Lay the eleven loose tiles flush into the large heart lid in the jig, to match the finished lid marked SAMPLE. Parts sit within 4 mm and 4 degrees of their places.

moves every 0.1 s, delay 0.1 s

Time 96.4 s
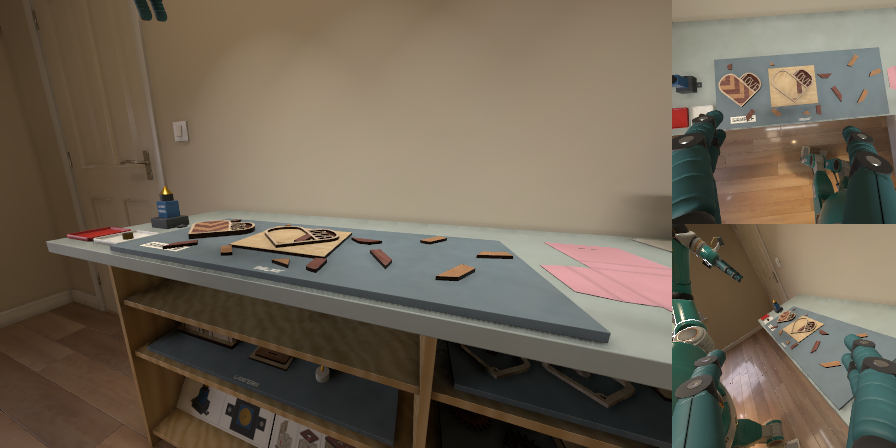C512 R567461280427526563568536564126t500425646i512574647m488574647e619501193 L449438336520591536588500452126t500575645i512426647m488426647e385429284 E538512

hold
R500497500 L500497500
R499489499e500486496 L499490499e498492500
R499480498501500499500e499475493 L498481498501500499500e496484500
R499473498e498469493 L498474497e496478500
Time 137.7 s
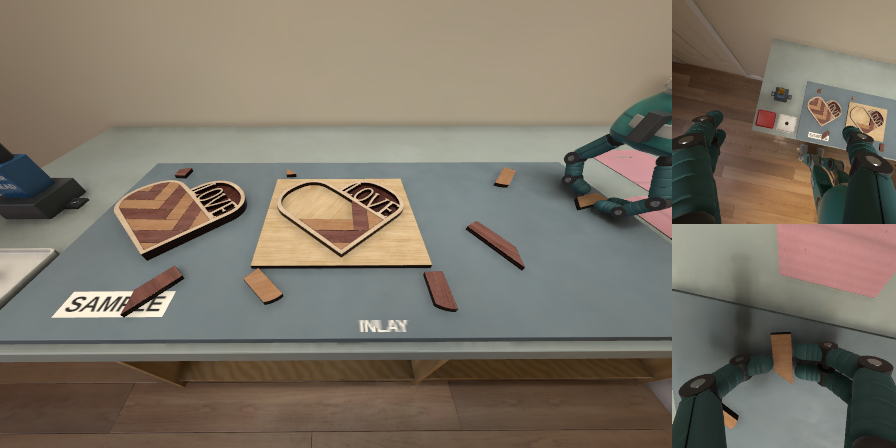C545 R599556316500600500527500404018t500481629i512516630m488516630e624459258 L392435281494591541599499516126t500575645i512426647m488426647e368429206 E500545

Rt500504500i500495500m500495500
Rt500504500i500495500m500495500
Rt500500499i500499499m500499499
R500499500t500503497i500498498m500498498
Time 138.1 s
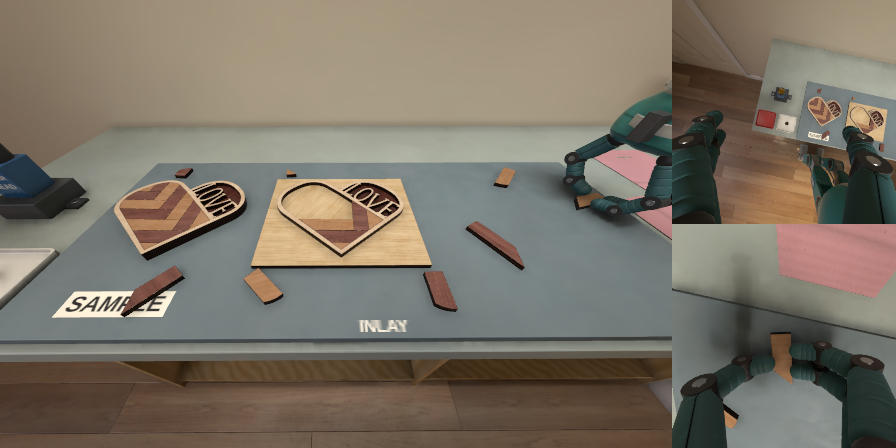C545 R599556316500600500527500404013t500482630i512513631m488513631e624459258 L392436281494591541599499517126t500575645i512426647m488426647e368429206 E500545

R500497500
R497491500500501500500t500505498i500497499m500497499
R491487499500503500500
R482486498503508500500
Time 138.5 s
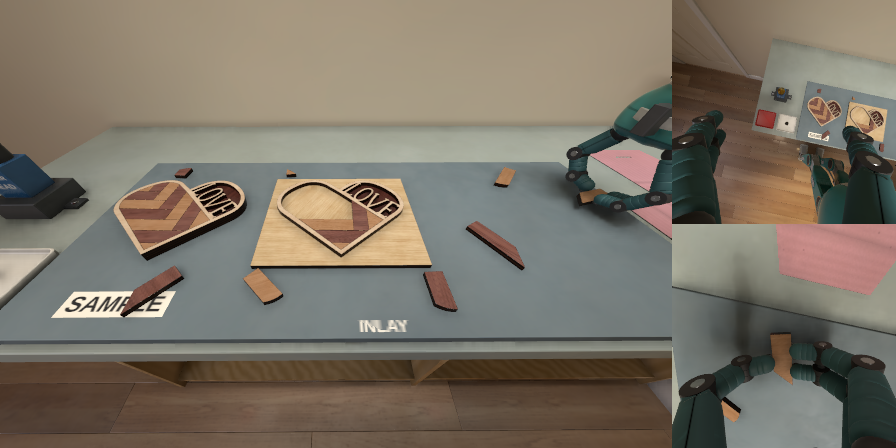C545 R597552316500600500525500403014t500483630i512513631m488513631e625457257 L392435281494591541599499516126t500575645i512426647m488426647e368429206 E500545

R469486498508515499500t500504498i500496498m500496498
R459488497511521500500
R453491496513524502500
R449493495515527504500e496507506
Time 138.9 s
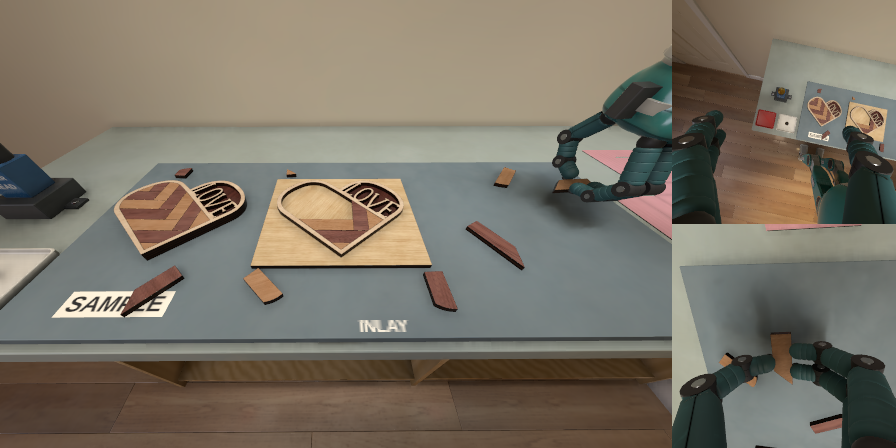C545 R580547315502599516497516401013t500483630i512513631m488513631e624455258 L392436281494591541599499517126t500575645i512426647m488426647e368429206 E500545

R448495496514529508500
R447496496511530512500
R445497496507531514500
R445497497503530515500
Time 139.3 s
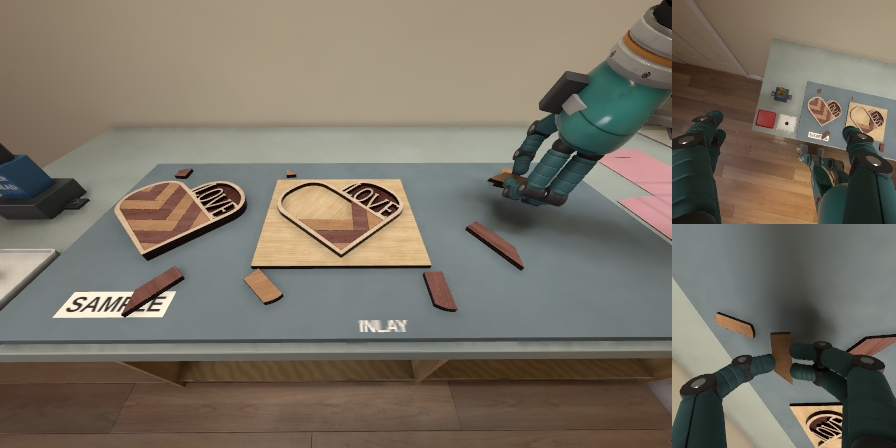C545 R556545314498595532451528417013t500483630i512513631m488513631e619461264 L392436281494591541599499517126t500575645i512426647m488426647e368429206 E500545

R446499497499530515500
R446500498495530514500
R446501498491530512500
R446502498487530509500
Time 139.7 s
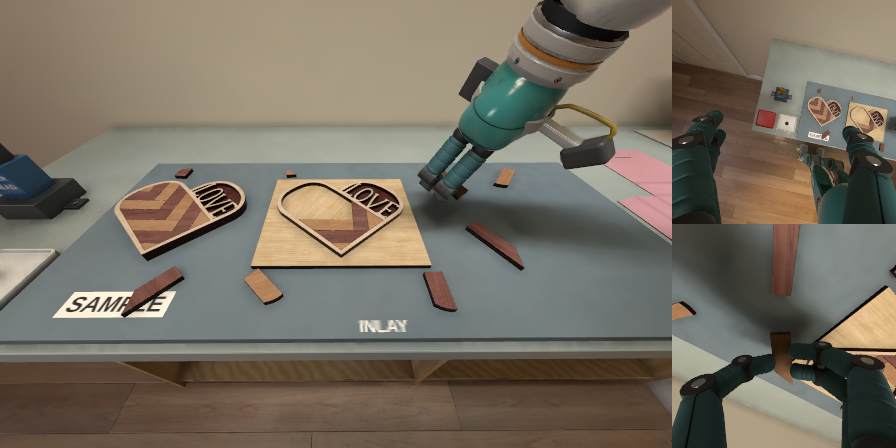C545 R532545313493596528416509447013t500483630i512513631m488513631e605470275 L392436281494591541599499517126t500575645i512426647m488426647e368429206 E500545

R445503499484530506500e447514528
R447505500482529503500e443512525
R453507500484526499500
R463509499488521497500
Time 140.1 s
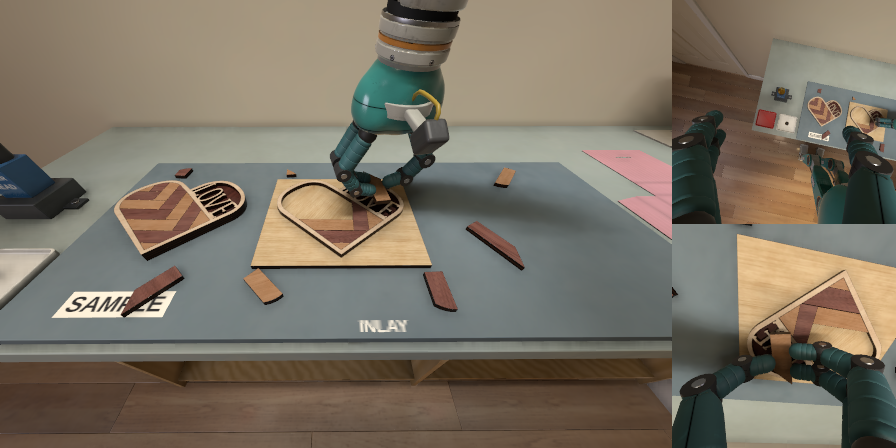C545 R509547312497600506401498488013t500483630i512513631m488513631e581477286 L392436281494591540599499517126t500575645i512426647m488426647e368429206 E500545

R476510499494513498500
R488510499498506500500
hold
hold
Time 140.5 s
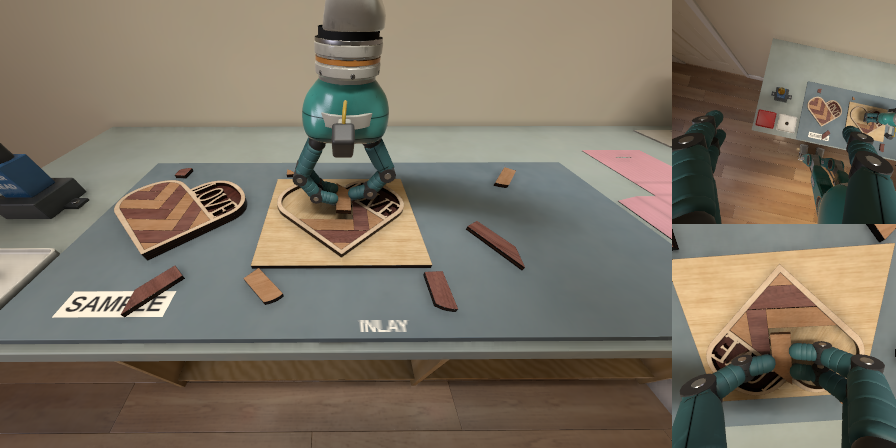C545 R502551311499600500400499501013t500483630i512513631m488513631e573480287 L392436281494591541599499516126t500575645i512426647m488426647e368429206 E500545

R500500500500500500500
hold
hold
R501503500499500499500
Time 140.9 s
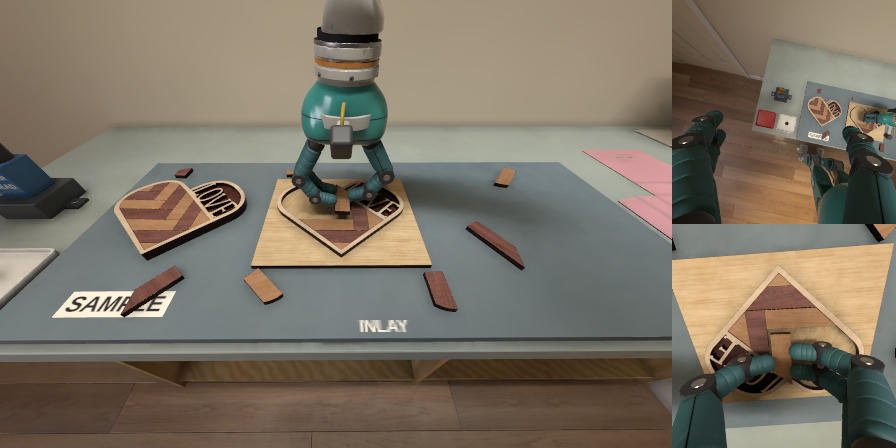C545 R502551311499600500400499501013t500483630i512513631m488513631e573480287 L392436281494591541599499517126t500575645i512426647m488426647e368429206 E500545

R501505500
R501506500
R500505500
hold
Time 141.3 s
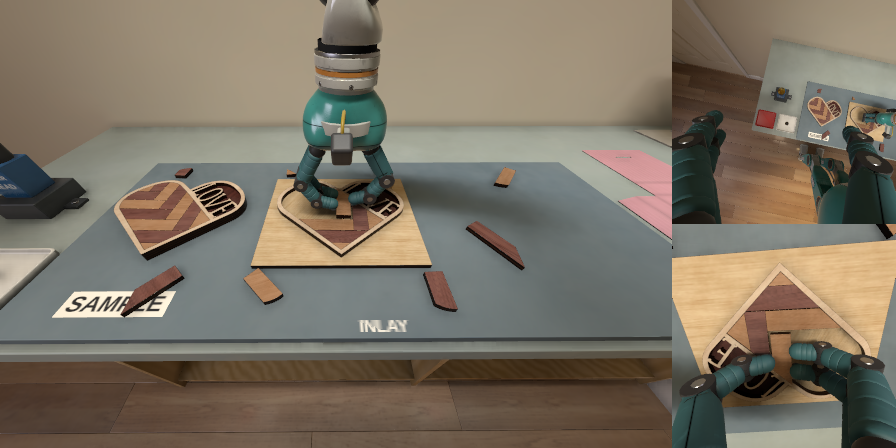C545 R502553311500600499400500501013t500482630i512513631m488513631e572481287 L392436281494591541599499517126t500575645i512426647m488426647e368429206 E500545

R501500499
R503500498500500499500
R504500498
hold
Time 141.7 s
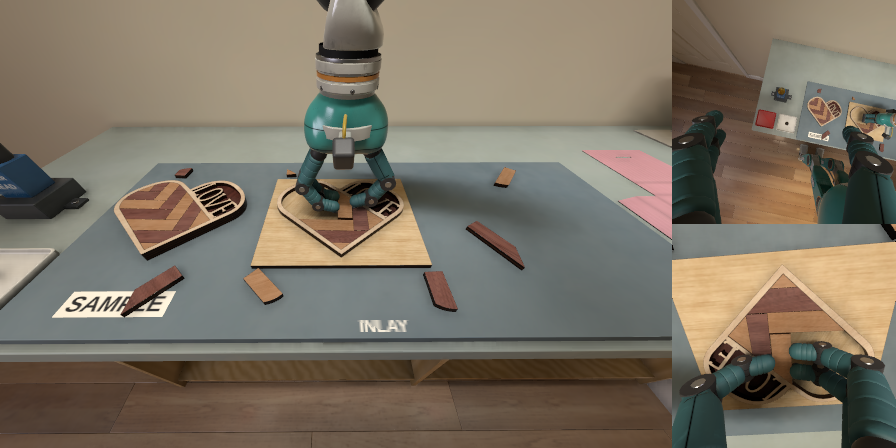C545 R503553310500600499400500501014t500483630i512513631m488513631e573481287 L392436281494591541599499517126t500575645i512426647m488426647e368429206 E500545

hold
Rt500503498i500497499m500497499
Rt500501500i500499500m500499500
Rt500499500i500501500m500501500
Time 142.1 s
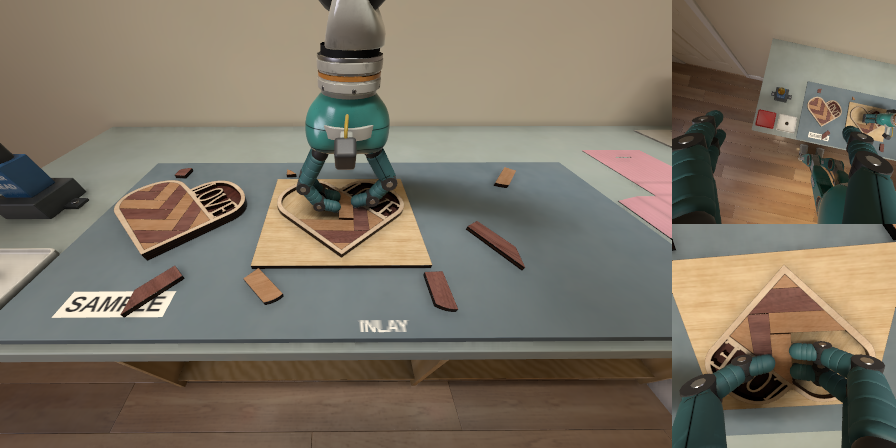C545 R503553310500600499400500501014t500483630i512513631m488513631e573481287 L392436281494591541599499516126t500575645i512426647m488426647e368429206 E500545

Rt500497500i500502500m500502500
R501500500t500496500i500504500m500504500
Rt500495500i500505500m500505500
Rt500492501i500510500m500510500
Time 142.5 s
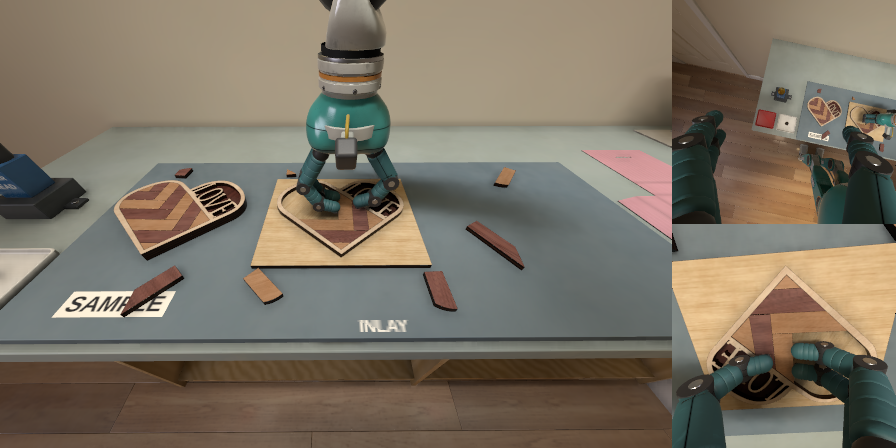C545 R504553310501600499400501501021t500479630i512516631m488517631e573481287 L392436281494591541599499517126t500575645i512426647m488426647e368429206 E500545

Rt500494500
hold
Rt500499499
hold
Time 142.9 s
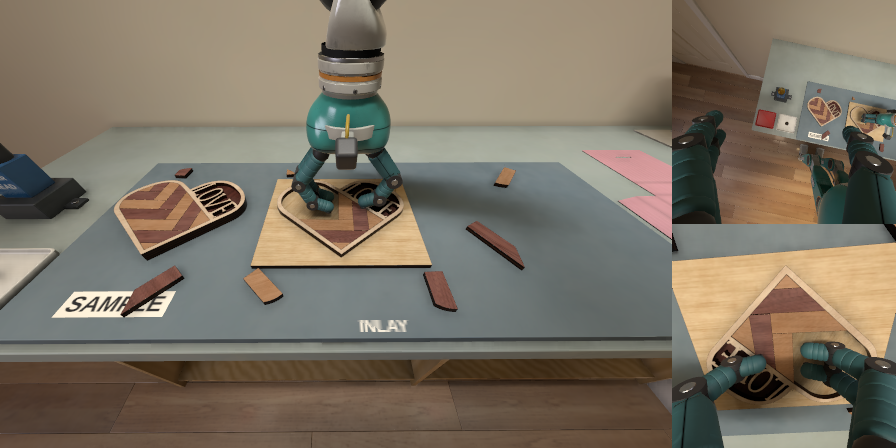C545 R504553310500600499400500501034t500473630i512525631m488525631e573481287 L392436281494591541599499517126t500575645i512426647m488426647e368429206 E500545

hold
R501499500
R505492498501499501500
R512484496503497502500
R526483492510492504500
R540487487517488505500
